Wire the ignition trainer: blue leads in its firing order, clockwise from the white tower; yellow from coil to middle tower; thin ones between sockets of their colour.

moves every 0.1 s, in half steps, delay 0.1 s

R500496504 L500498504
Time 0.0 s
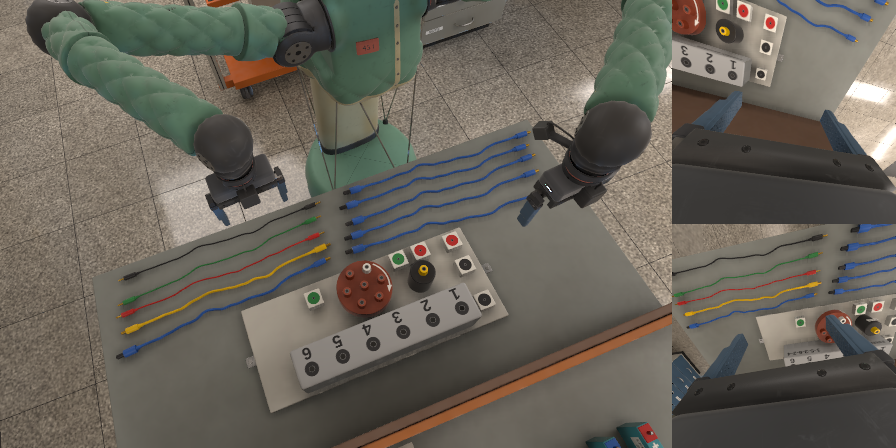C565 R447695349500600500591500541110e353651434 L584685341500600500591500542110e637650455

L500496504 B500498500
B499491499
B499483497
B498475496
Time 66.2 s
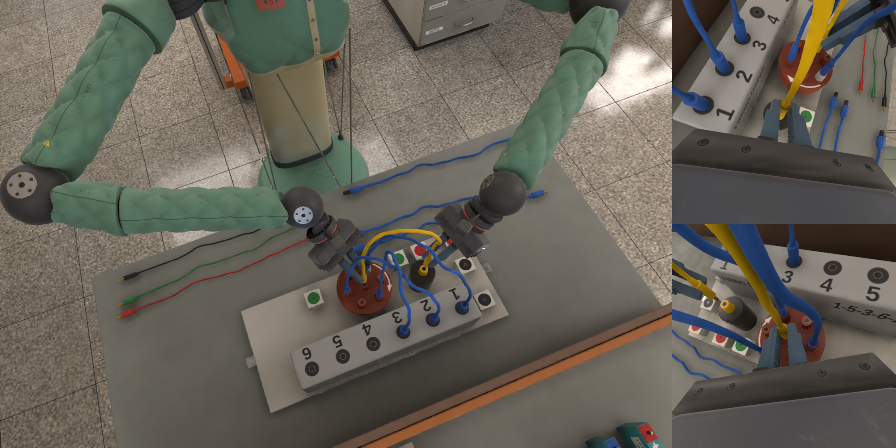C565 R500740328555570455437500422011e345677355 L535737336439570463448500585012e629677466

hold
hold
hold
hold
L496498500
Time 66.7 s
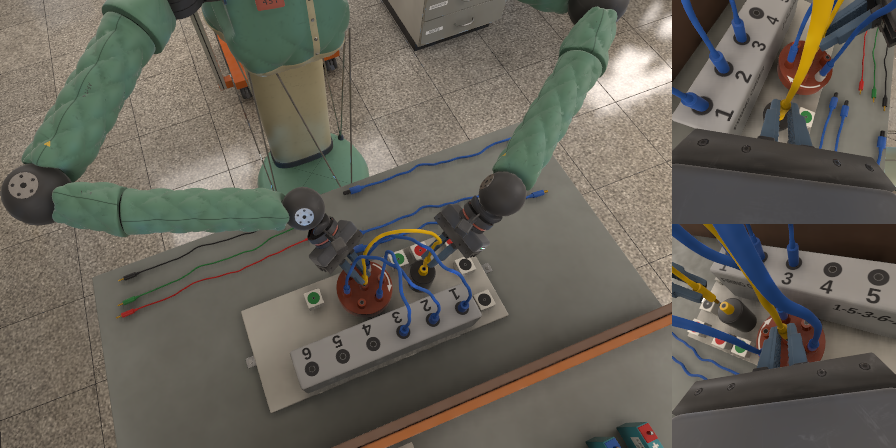C565 R500740328555570455437500422011e345677355 L535737336439570463448500586012e629677466

R496498500 L494496500
hold
hold
L498498502
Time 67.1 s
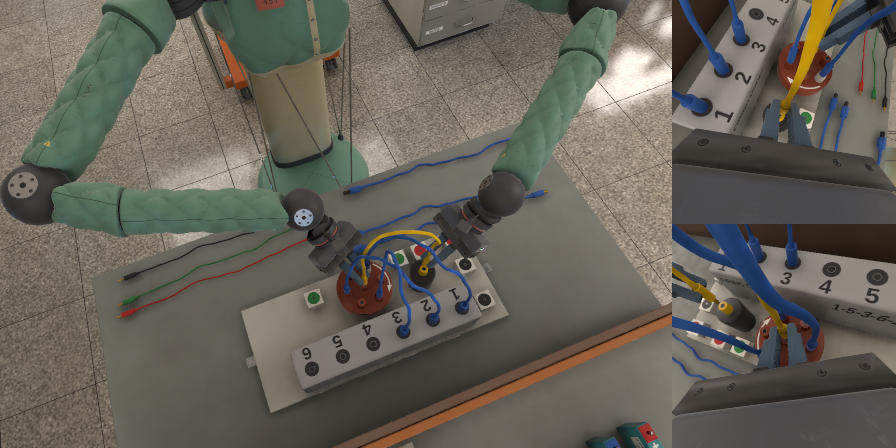C565 R500740328555570455437500422011e345677355 L534737336439570463448500586012e629677466

hold
R500502502 L498502502
R500508504 L498508502
R498514504498500498500 L498514502
R498514502 L498514502
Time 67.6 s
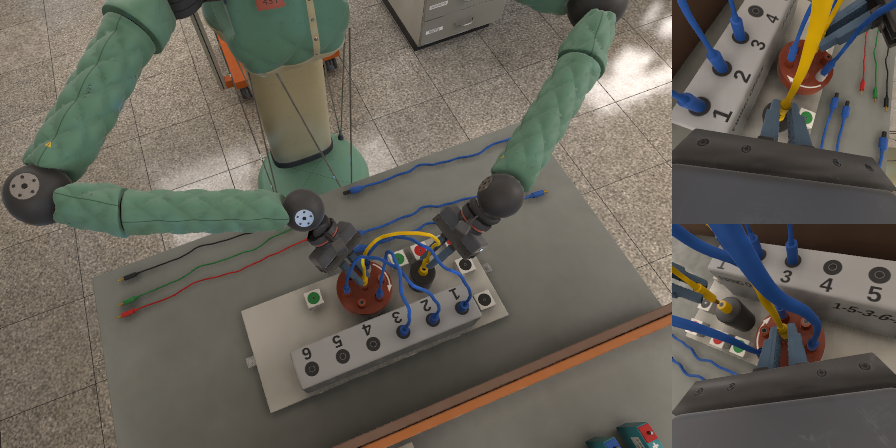C565 R500741328555570455437500422011e345678355 L534739336439570463448500586012e629678466

R498512502 L498512502
R498512500 L498510502
R498514500 L498508502
hold
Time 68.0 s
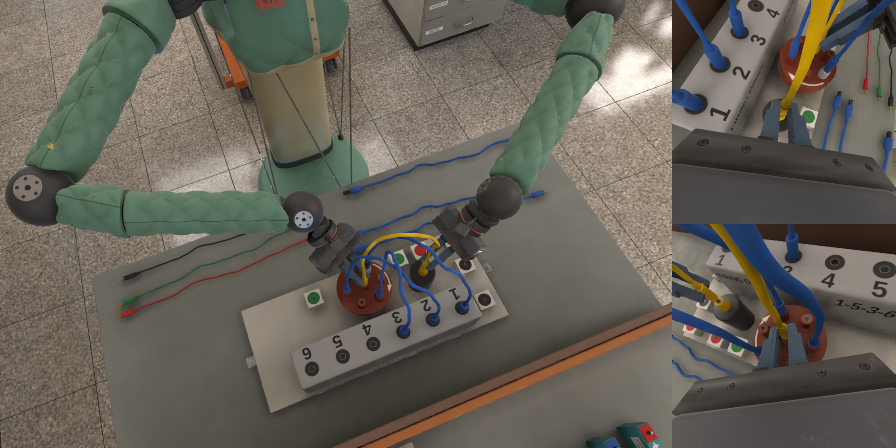C565 R500744328556569455437500422011e345681356 L534741336439570462448501585012e629680466

L498504502
hold
hold
R498508500e512500495 L498506502
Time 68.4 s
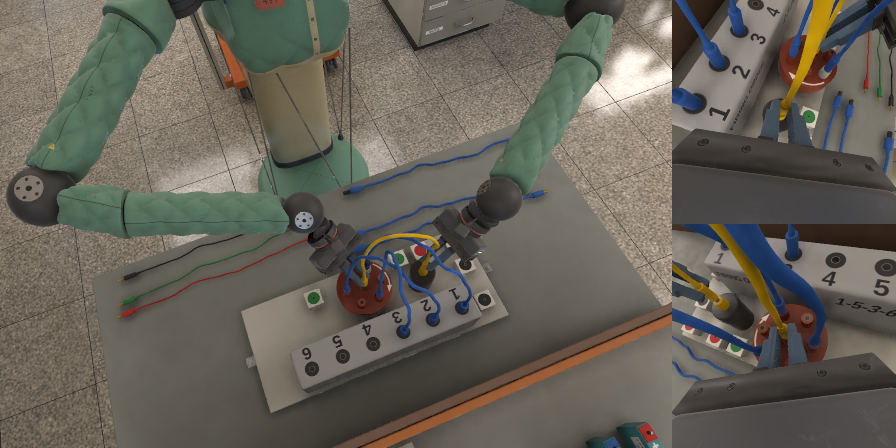C565 R500744328556569455437500422011e345681356 L534742336439570463448500586012e629680465

R498514500 L498512502
R500516500 L498516502e491510485
R500520500 L496520502e491510485
R500522500 L496524502e491514487
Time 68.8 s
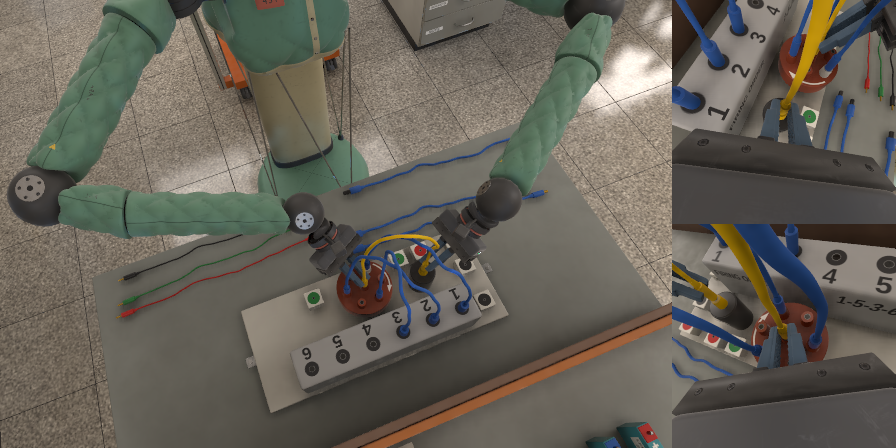C565 R500746328556569454437500422011e345682355 L534743336438569462448501586012e629681465

R500526500 L496528502e489516483
L496524502
hold
hold
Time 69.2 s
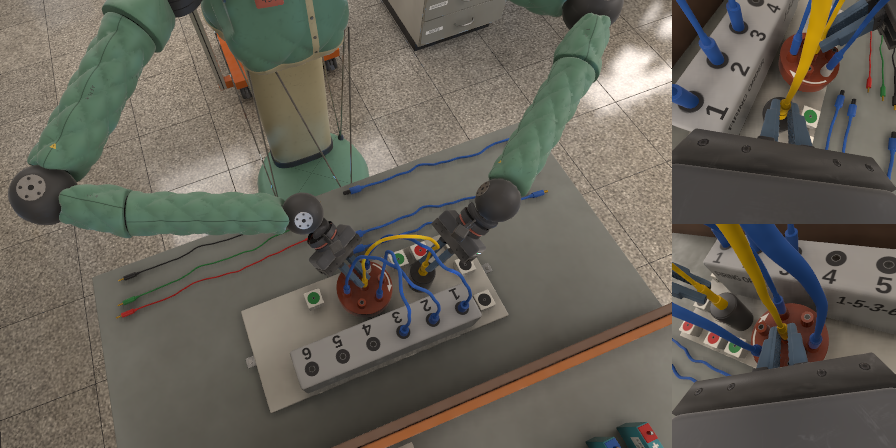C565 R500746328558567453437500422012e345683356 L534744336438569462448501585012e628681465

R498510502 L498508502
R498496502 L498494502
R498492502 L498492502
R498492502502500502510 L498490502500500498510
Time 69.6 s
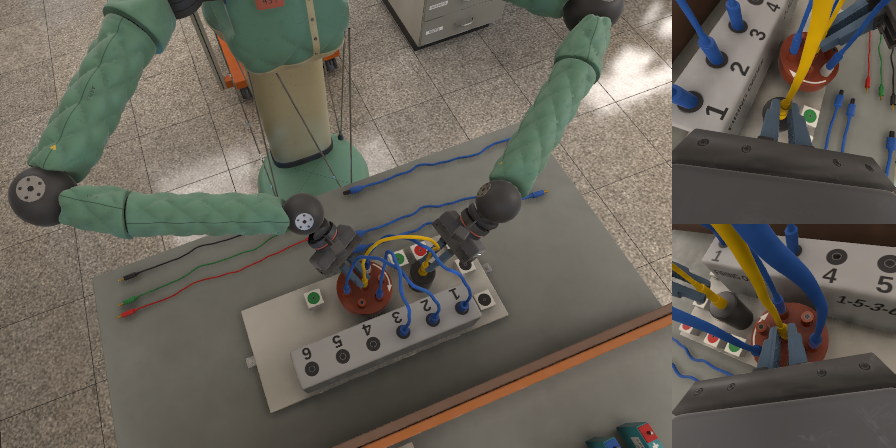C565 R500746328556569455437500422011e345682356 L534744336438570464449499586012e628681465

R498494502500500500507 L498492504498500500508
L498494504
R498496504
hold
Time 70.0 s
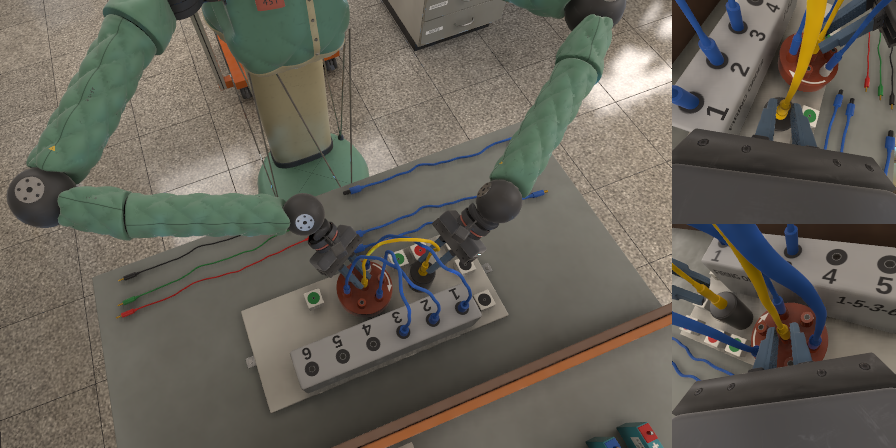C565 R500745328556570455437501422018e345681355 L534743336438570463449500586020e629680465

hold
hold
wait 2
R483480515 L507486508
R464462530e474476508 L517474513
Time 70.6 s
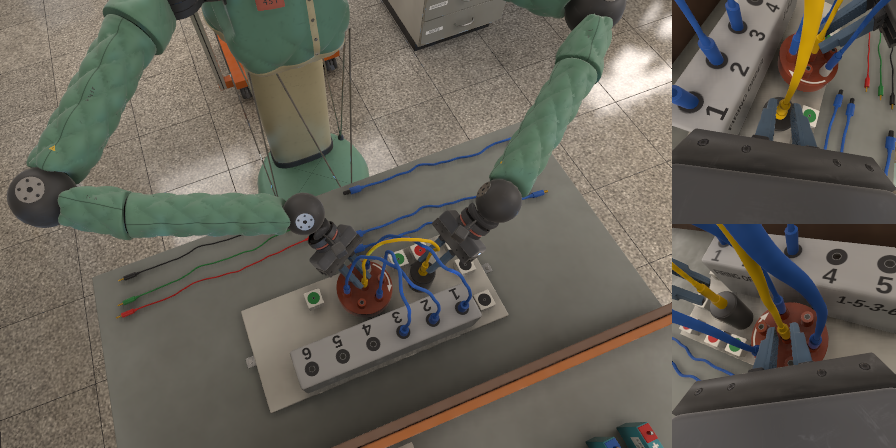C565 R500745329556570455437500422018e345681355 L534743336438570463449500586020e629680465

R445450544 L525464520500500498500
R435446554 L538462528502500496500
R434444557500500502500 L555468538505502492500
R443444554502496506500e455462521 L569480548509504485500e516474531
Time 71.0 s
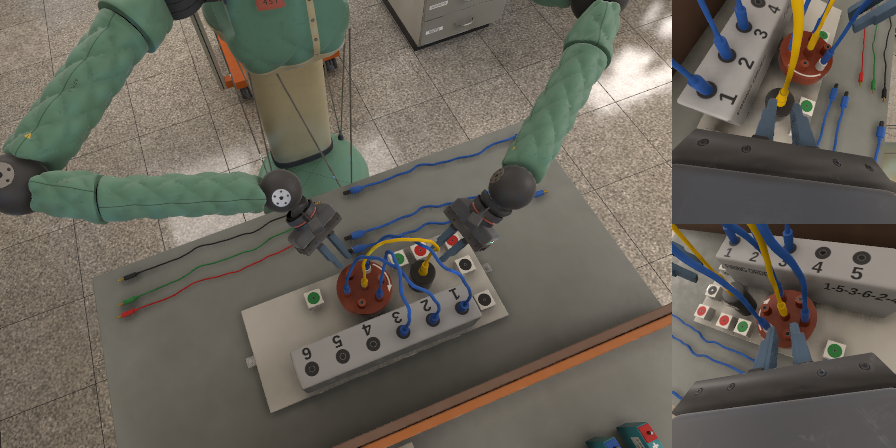C565 R487734338556570455437500422018e334676360 L542736341440571464449500586020e632677471

R467462550509490513500e484452505 L578498553511506479500e514468527
R491484545515486519500 L580512555514506475500
R509506540520482525500 L572520551514506475500
R516520535518480527500 L557522542513506477500
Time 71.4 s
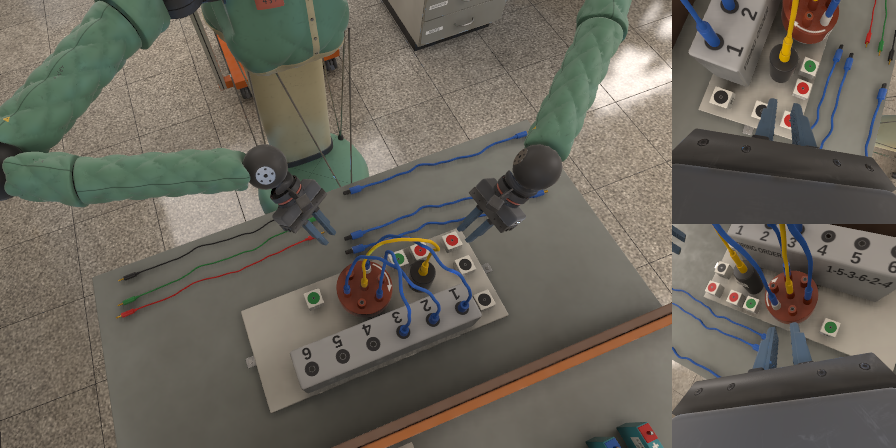C565 R481728349551578465443500418018e328667362 L558737352451583473452500588020e636670481

R518526535518480529500 L551518539513506477500
R516526535516482529500 L543514537513504477500
R514528535514480529500e574482467 L540514535511504477500e497496492
R514528533514480529500e578484469 L540512535511504477500e500484494
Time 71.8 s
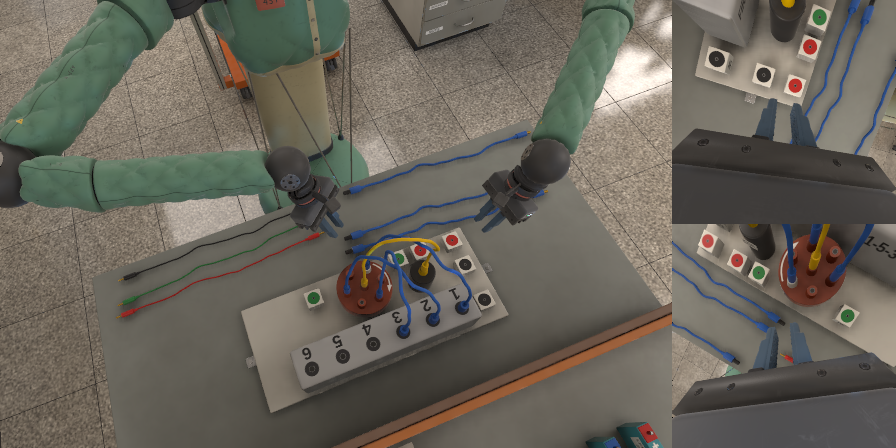C565 R485735356536591482456500410018e340662356 L569741360465592483456500590020e637667485

R516528533512482529500 L540512535511504477500
R516528533512480529512 L540510533510504475507
R514524531510480529500 L540512533512504475500
R512526529508480532500 L540510535512504473500
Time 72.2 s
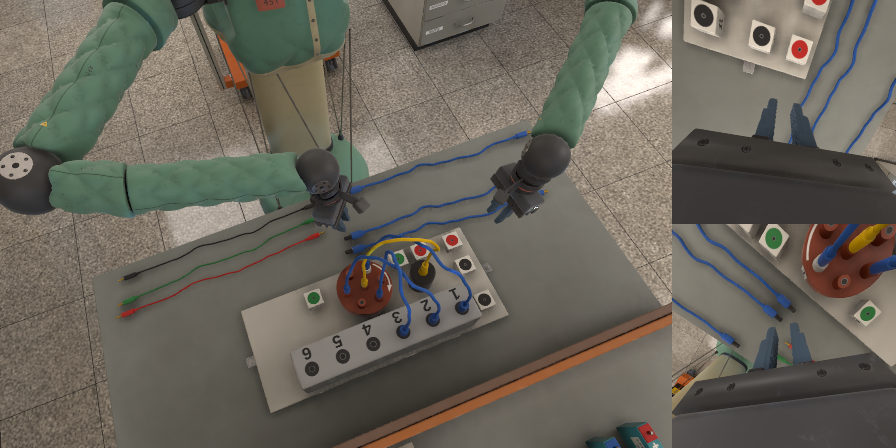C565 R489741363517598495471500404018e355659351 L579745368481598491458500591020e638663487

R512526527508480532500 L540508535512504473500
R512522525506480532500 L541508537512504473500
R509520519504480532500 L540508535512504471500e495486482
R509518513504480532500 L540508535512504471500e495486482
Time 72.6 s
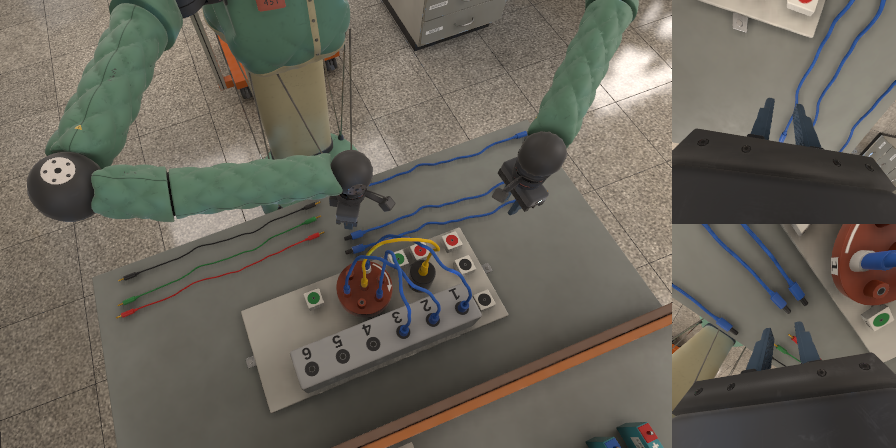C565 R492747368493600501486500401030e374657346 L589747375500600500461500592027e638660488

R506516506504480530500 L542506535512504471500e495490482
R506516500502482530500 L545508537512504469500
R507512491500480532500 L545504537512504467500
R505514484498480532500 L545508537512504467500
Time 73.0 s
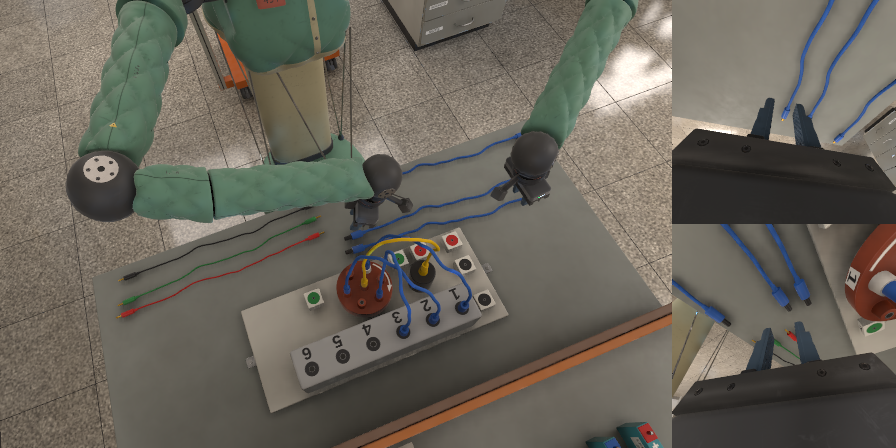C565 R495751369470595500501500400030e392655345 L599750383523597509464500593027e638657487

R505510478496480530500 L546508535512504467500
R502510474496480532500 L547510537512504467500
R502510472494480530500 L544512535512504467500e492500476
R502512472494482530500e581504513 L542516531512504465500e492500468
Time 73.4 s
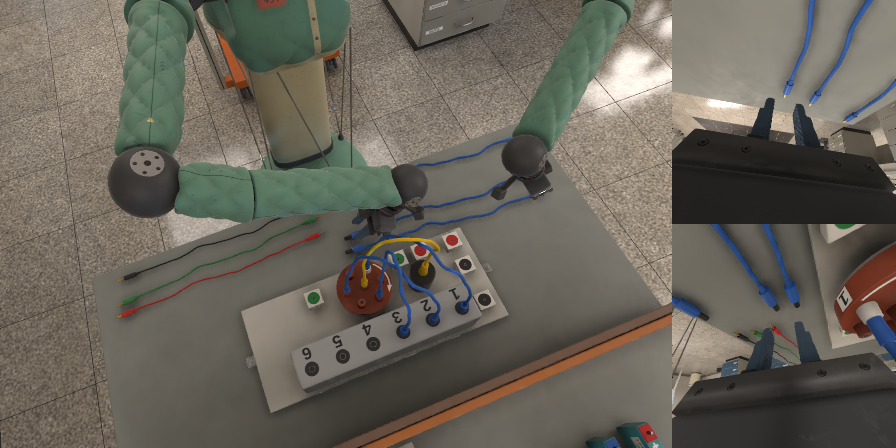C565 R496754363448585492516500401030e409654346 L609753391546587516467500594027e638656487

R499514480494484526500e575502513 L532516524510504469500e490506465
R499514486493486522500e565510512 L521518519508504473500
R500514494495488516500e547518509 L511518511507504480500
R498510498497492510500e537516508 L504514506505502486500
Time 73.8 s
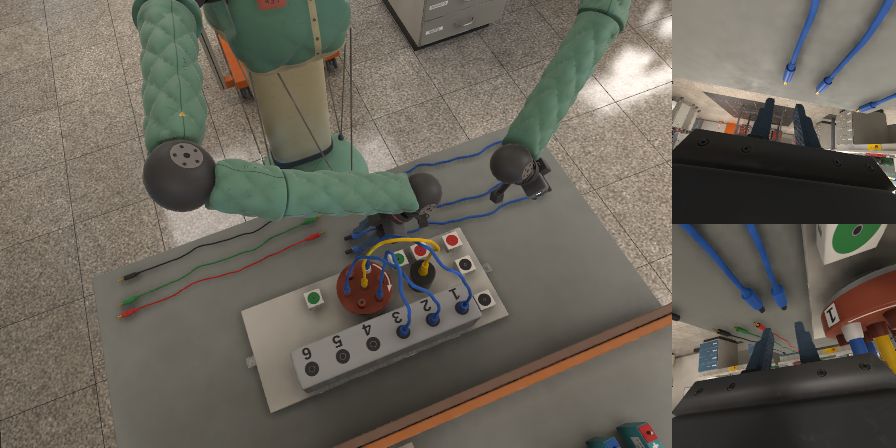C565 R497758359434573482527500404030e423654348 L616757396564574520470500595027e637656483

R498504500498496504500e526508506 L500508502
R498498500498498502500e514510503 L498500502500500498500
Re508512501
hold
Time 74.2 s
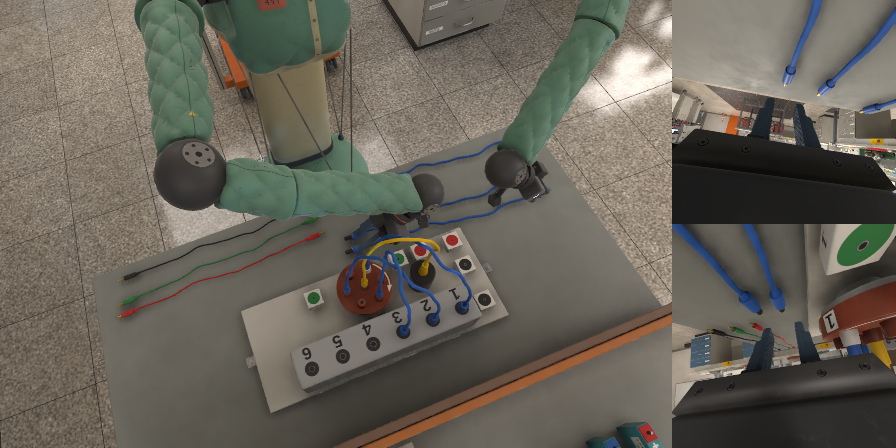C565 R497759359432570479530500405030e427654349 L617759396567571521470500596027e636657480

R496500502 L496498502
R494512500 L498510500
R494528500 L498526500
R494536500 L498536500
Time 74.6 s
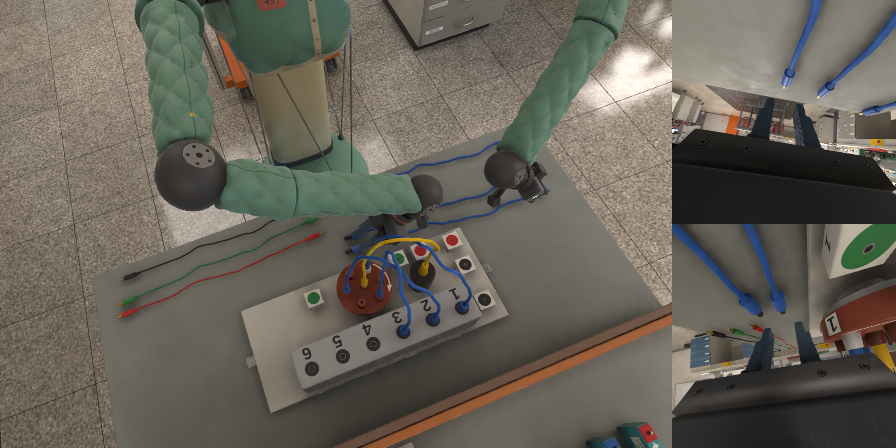C565 R496761359432570479530500405030e427655349 L617761396567571521470500595027e636658479

R496536500 L498536500
R496532500 L500530500
R496526502 L498524502
R496518502 L496518502
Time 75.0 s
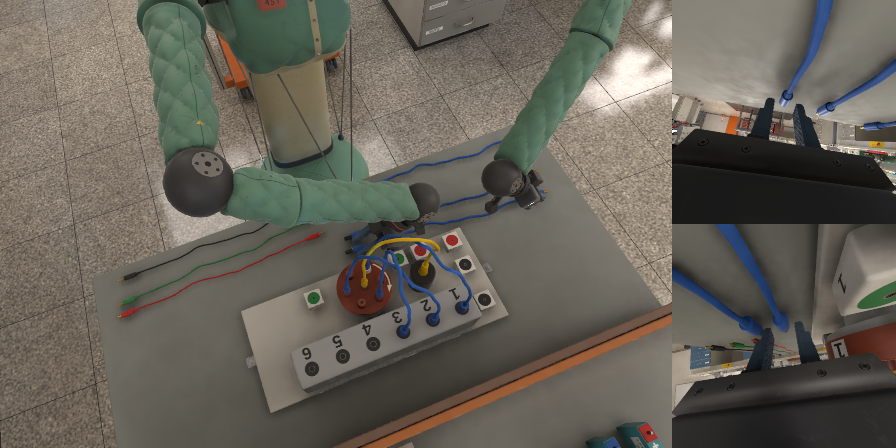C565 R496769358432570479530500405030e428661349 L617769396567571521470500595027e635662477

R498512502 L496510500
R498506502
hold
R498498500500500498470 L498498502500500500473
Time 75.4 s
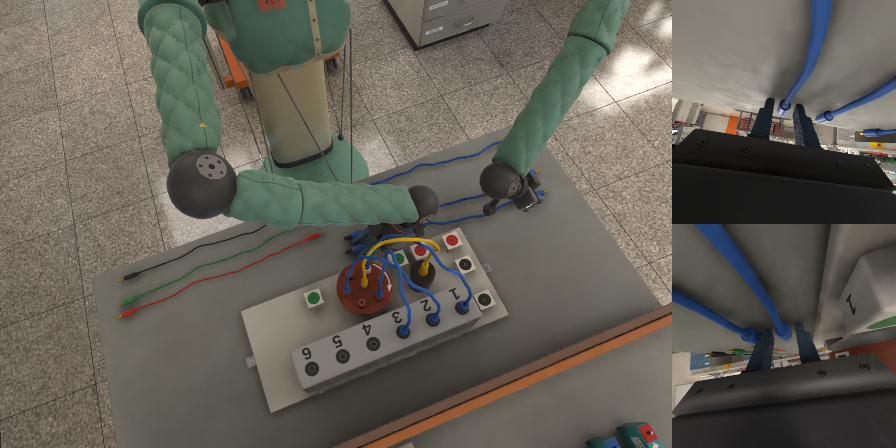C565 R496772358432570479530500405030e429663349 L617772396567571521470500595027e635664476

hold
hold
hold
hold
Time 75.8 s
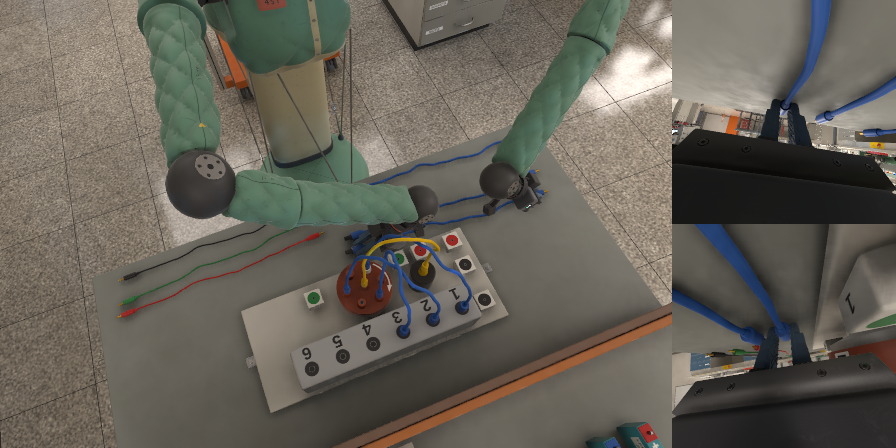C565 R496772358433571479530500405017e428663349 L617772396567571521470500596012e634664476

hold
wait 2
R494484502503498492500 L494482500498496506500
R488470505505494484500 L488466499495490514500
R472456508507492478500 L472454496491484523500e507488516
